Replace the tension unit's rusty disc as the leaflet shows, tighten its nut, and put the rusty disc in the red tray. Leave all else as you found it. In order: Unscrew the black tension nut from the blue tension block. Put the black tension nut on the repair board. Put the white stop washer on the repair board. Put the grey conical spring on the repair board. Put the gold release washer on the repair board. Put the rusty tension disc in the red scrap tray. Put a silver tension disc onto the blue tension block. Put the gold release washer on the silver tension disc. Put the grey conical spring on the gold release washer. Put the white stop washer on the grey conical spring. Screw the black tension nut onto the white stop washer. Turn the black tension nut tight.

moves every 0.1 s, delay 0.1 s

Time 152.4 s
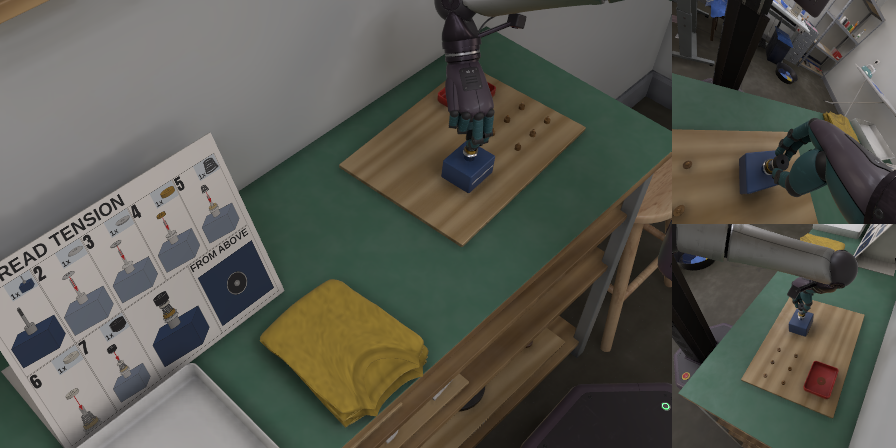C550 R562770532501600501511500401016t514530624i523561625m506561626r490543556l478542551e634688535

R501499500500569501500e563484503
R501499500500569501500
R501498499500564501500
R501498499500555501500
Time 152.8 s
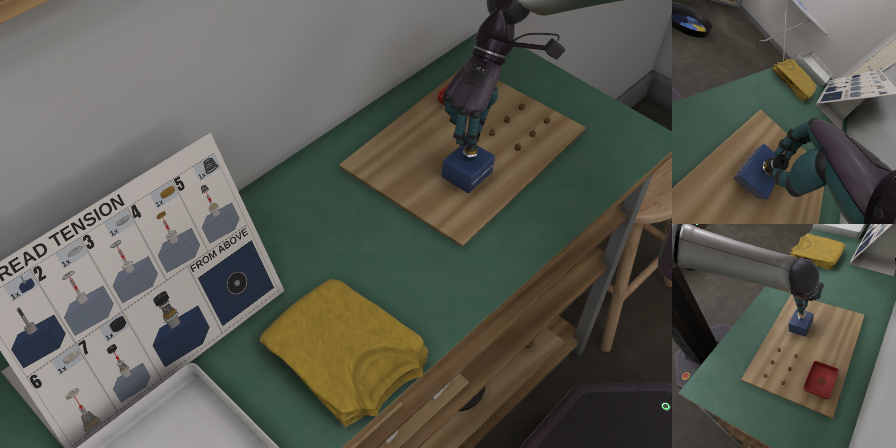C550 R562770532501600500436501423016t514530624i524561625m507561626r490543556l478542551e655682537

R501499499500540502500e512468492
hold
R501499499501510501500t501514496i499494498m499493497
Rt501511497i499496499m499494498
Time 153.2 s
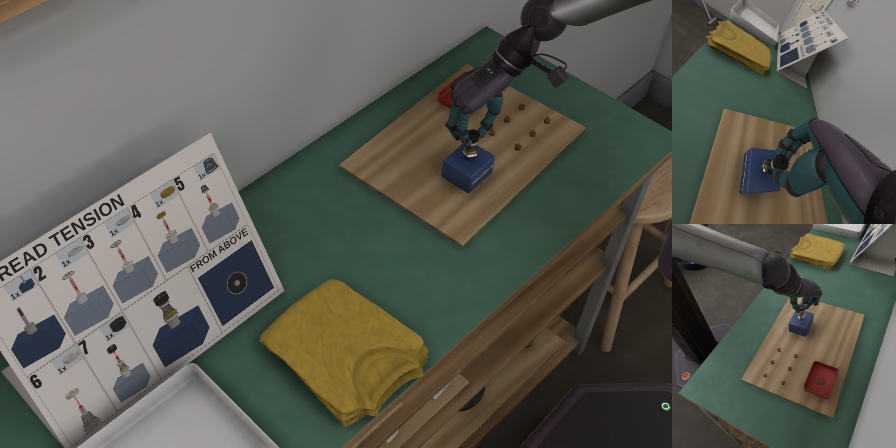C550 R562770532500600499407500464016t514530624i524561625m507561626r490543556l478542551e661672534

hold
hold
R501499499500499500500t500509498i499496499m500495498
R501499499500498500500t500503499i500499499m500498499
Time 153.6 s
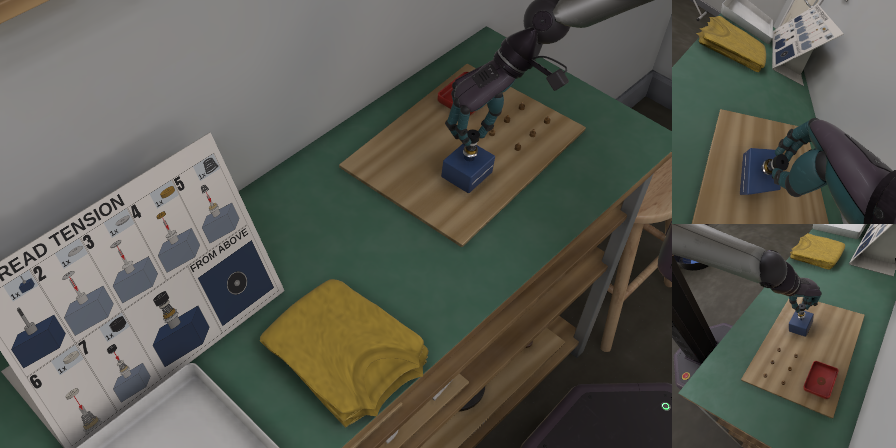C550 R562770532500600500406500467016t514530624i524561625m506561626r490543556l478542551e661670534

R501499500500496500500t500499500i500501500m500501500
R501499500500492500500t500497500i500503500m500503500
R501499499500484500500t500495500i500505500m500505500
R500499499500474500500t500494500i500507500m500509499r500498504l501498502
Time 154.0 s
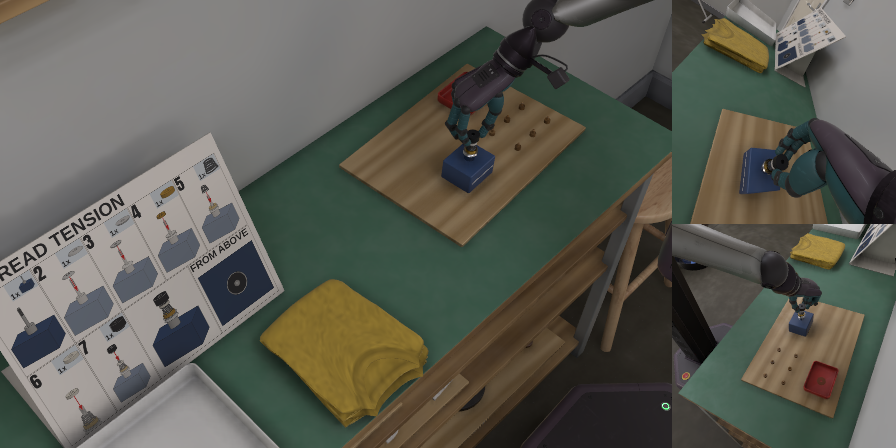C550 R562770532500600500407500463020t514528624i524563625m506563626r490543556l478542551e661672534

R500500499500458500500t500497500i500505500m500506499r500499503l500499503
R500499499500445500500i500502500r500498507l500498506
R500499499500436500500t501501500r500500504l500500504
R501499499500432500500m500499500r500500504l500500502
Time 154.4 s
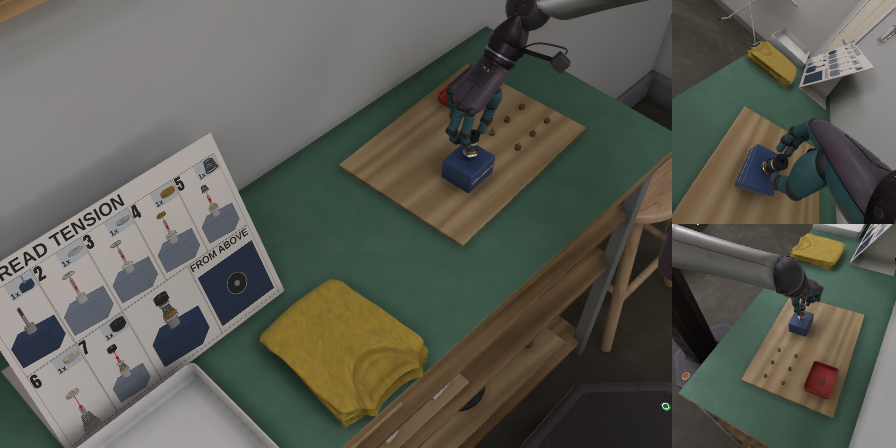C550 R562770532500600501430500429031t514524624i524569625m506570625r490541560l478540555e658683536

R501499498500431499500r500500502l501500502
R501499498500430499500r500500502
R500499499500430499500
R500499499500430499500r500499501l500500501
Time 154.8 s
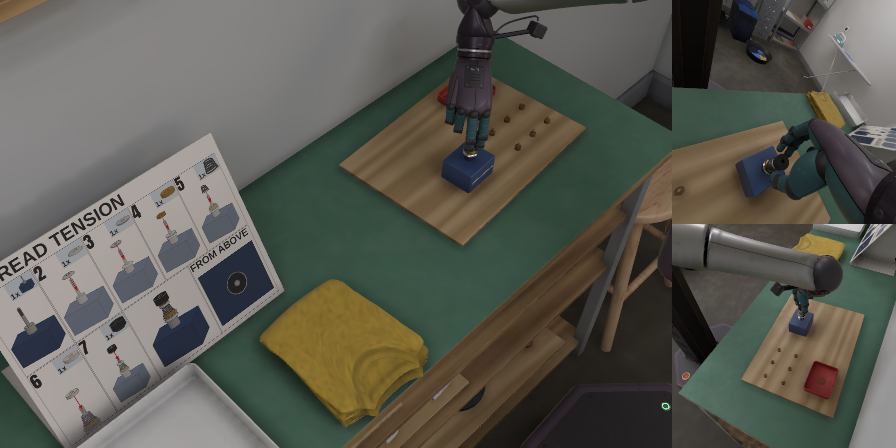C550 R562770532499600501500501400030t515524624i524569625m506569625r490541564l479540558e639690536

R500499499500430498500r500499501
R500498499500430498500l500499501
R500498499501431499500e460480482
R500498499501431499500
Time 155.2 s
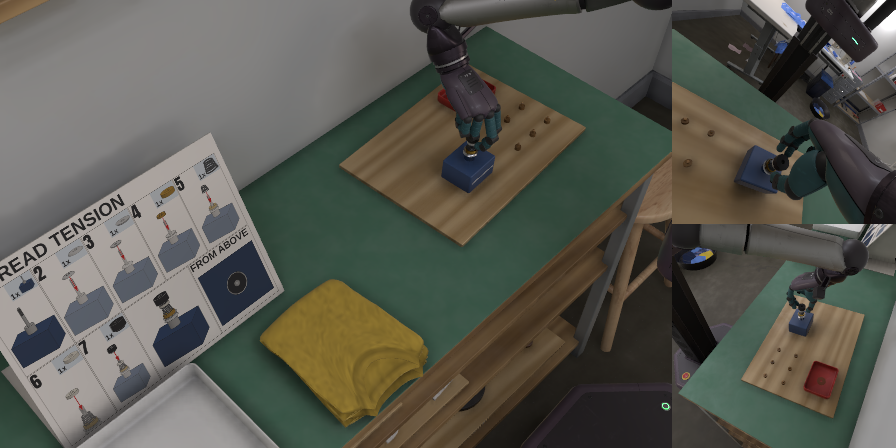C550 R562770532499600500572501431030t515525624i524569625m506569625r490540566l478539559e621689531

R500498499501430499500
R501499500501430499500
R501499500501430499500
R501499500501430499500
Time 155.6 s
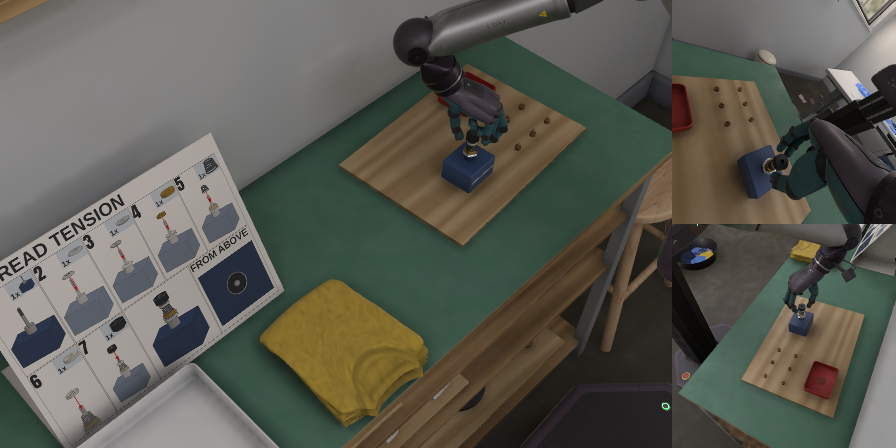C550 R562770531499600500600501503030t515525624i524569625m506569625r490540566l478539560e614681527

R501499499500431500500
R501499499500431500500
R501499499500431500500
R501499499500431500500e533472504
